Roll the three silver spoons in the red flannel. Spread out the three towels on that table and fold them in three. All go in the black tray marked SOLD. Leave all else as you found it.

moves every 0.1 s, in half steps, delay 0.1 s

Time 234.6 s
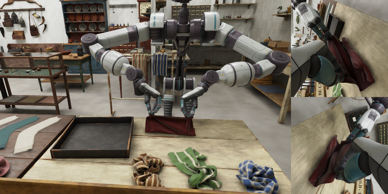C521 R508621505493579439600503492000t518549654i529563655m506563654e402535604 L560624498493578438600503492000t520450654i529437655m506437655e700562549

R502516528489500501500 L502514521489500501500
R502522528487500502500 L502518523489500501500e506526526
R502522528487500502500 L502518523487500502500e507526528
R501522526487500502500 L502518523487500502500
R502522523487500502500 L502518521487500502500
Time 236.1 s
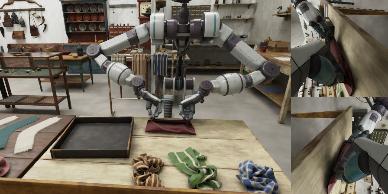C521 R509637521491558419600503491000t518549654i529563655m506563654e404555626 L561638512491558419600503491000t520450653i529437655m506437655e702582570

L500500500
hold
hold
R499502503 L502502504
R499504503498500501500 L501504506498500501500
R500506504 L503506510
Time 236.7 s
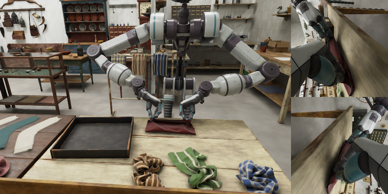C521 R509637521491558419600503491000t518549654i529563655m506563654e404556627 L561638512491557419600503491000t520450653i529437655m506437655e702583571

R499506507498500501500 L503506510498500501500
R499506507496500500500 L503506510
R499508507 L503508512496500500500
R499508507 L504508513
R499506507496500502500 L503508514
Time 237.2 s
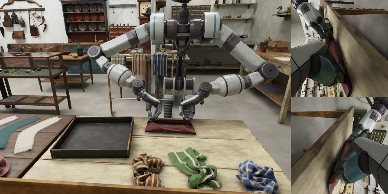C521 R509639522491556417600503491000t518549654i529563655m506563654e405558629 L562640514491556418600503491000t520449653i529437655m506437655e703585575

R501506506 L503508512498500501500
R501508506497502499500 L503508510496500500500
R500506504 L502506508
R498504505498500501500 L502504508
L502502504
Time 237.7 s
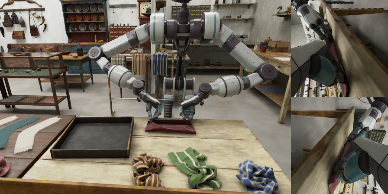C521 R509641524491554416600503491000t518549654i529563655m506563654e405560632 L563642518491553416600503491000t520449653i529437655m506437655e704587578

hold
hold
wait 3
L502498499
hold
hold
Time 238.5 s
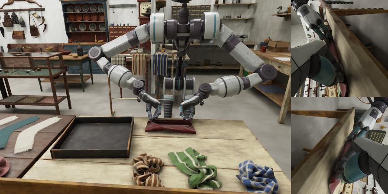C521 R509641525491553416600503491000t518549654i529563655m506563654e405560632 L563642518491553416600503491000t520449653i529437655m506437655e704587579

hold
Rt505518494i500490496m500496498 Lt502487495i500508497m500504497
Rt504503497i501504500m500507499 Lt501500498i501493501m500493499
Rt503487499i501517500m500518500 Lt501515500i500483501m500486500
Rt503482500i500518500m500516500 Lt501518501i500479501m500482500
Rt502480500i500523498m500516500 Lt501519501i500482501m500485500
Rt501489500i500513499m500509500 Li500491499m500489500
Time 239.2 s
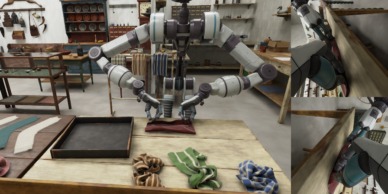C521 R509641525491553416600503491007t521544653i530569656m506574654e405560632 L563642518491553416600503491007t521455653i530428656m506428655e704587579

Rt500497499
hold
Rt500501500
hold
hold
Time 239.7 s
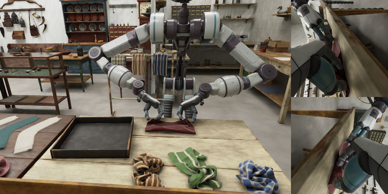C521 R509641525491553416600503491036t521530653i530586654m506586654e405560632 L563642518491553416600503491035t522470653i530415655m506414655e704587579

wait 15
R500498504t500495500i500504500m500504500 L502496504e501496497
R499494512t500492500i500507500m500508500 L503494510e504494500
R498490514t500489500i500510500m500510500 L503490514e506494504
R498488514t500488500i500511500m500511500 L503488516e507496505
R499486512t500489500i500511500m500510500 L504486513e509494505
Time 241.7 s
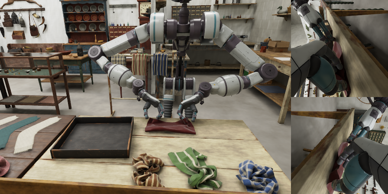C521 R509639527491553416600503491052t521522653i530594654m506595654e405559634 L563640520491553416600503491035t522470653i530415655m506414655e705586579

R500486509i500507500 L506488508e507492501
R501482502504502498500 L507484501504498500500
R500480496508504494500 L509482496510498502500
R501474488515506490500 L513476489516498501500
R502472486522508490500 L517476485522498500500
